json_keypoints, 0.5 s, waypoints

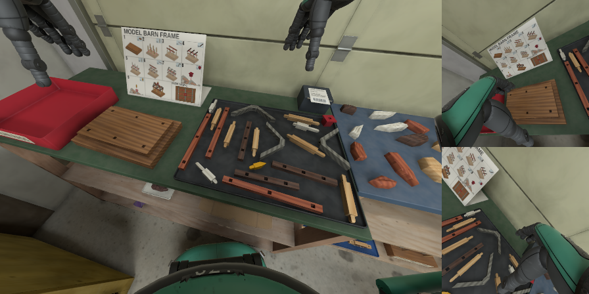R 499 -221 313, 0 0 -100, 100 0 0, 96, tips 15 -12 123, 21 106 124, 4 106 125, -13 107 122, -28 104 102. L 434 238 332, 0 0 -100, -100 0 0, 96, tips 15 12 123, 21 -106 124, 4 -106 125, -13 -107 122, -28 -104 102. Base. Camera 136 -10 443, 62 -6 -78, -8 -100 1
{"right": {"points": [498.5, -221.4, 432.5, 440.6, -220.8, 312.5, 556.6, -221.0, 312.5], "thumb": [14.9, -12.0, 123.1], "index": [21.1, 105.6, 124.2], "middle": [3.9, 106.3, 125.3], "ring": [-12.5, 106.7, 121.6], "little": [-28.1, 104.4, 102.2]}, "left": {"points": [433.7, 237.6, 452.0, 375.8, 238.0, 331.9, 491.8, 238.1, 332.0], "thumb": [15.1, 12.0, 123.1], "index": [21.1, -105.7, 124.2], "middle": [4.0, -106.2, 125.3], "ring": [-12.5, -106.9, 121.5], "little": [-28.1, -104.4, 102.2]}, "base": [0.0, 0.0, 0.000]}

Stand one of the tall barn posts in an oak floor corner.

{"right": {"points": [499.5, -218.8, 432.7, 441.4, -218.7, 312.8, 557.4, -218.8, 312.7]}, "left": {"points": [434.7, 240.2, 451.3, 376.7, 240.1, 331.3, 492.7, 240.2, 331.3]}, "base": [9.1, 17.9, 0.009]}
